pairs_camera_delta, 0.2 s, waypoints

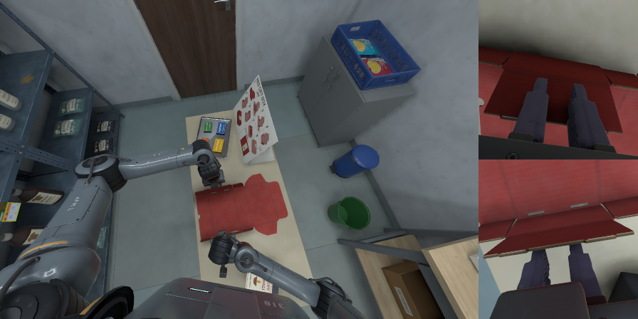R -59 353 706, -1 32 95, 98 -20 8, 24. L -113 121 797, 1 41 91, 98 -20 8, 24. Base. Head 9 69. Camera 918, 0 -36 -93

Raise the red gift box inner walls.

R: position x=+10 y=+42 z=-14 rotation rx=-1.9 ry=+0.7 rz=-0.3 | L: position x=-9 y=-41 z=+18 rotation rx=+2.2 ry=+0.0 rz=-0.1 | base forward=+0 left=+0 turn_left=+0.0 | head pan=-0.1 tilt=+0.0
